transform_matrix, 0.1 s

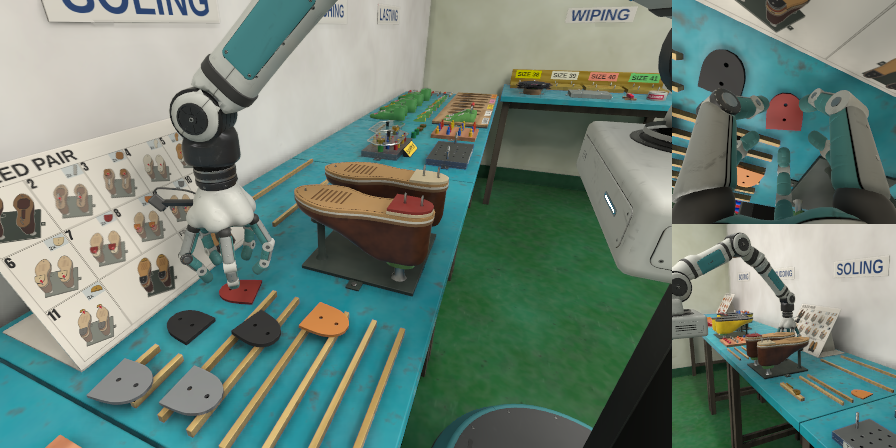R 659 184 857, 0 0 -100, -52 -85 0, 67, tips 0 -41 147, 39 -13 146, 24 33 146, -25 34 146, -40 -13 146. Base. Camera 293 574 1209, 36 -80 -48, -92 -40 -1
matrix: 0.852 -0.524 0.001 0.659 -0.524 -0.852 -0.001 0.184 0.001 0.000 -1.000 0.857; gripper: 0.067; thumb: 0.000 -0.041 0.147; index: 0.039 -0.013 0.146; middle: 0.024 0.033 0.146; ring: -0.025 0.034 0.146; little: -0.040 -0.013 0.146
base: 0.000 0.000 0.000

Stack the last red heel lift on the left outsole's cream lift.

matrix: 0.838 -0.546 0.000 0.658 -0.546 -0.838 -0.002 0.183 0.001 0.002 -1.000 0.848; index: 0.039 -0.012 0.146; little: -0.040 -0.012 0.146
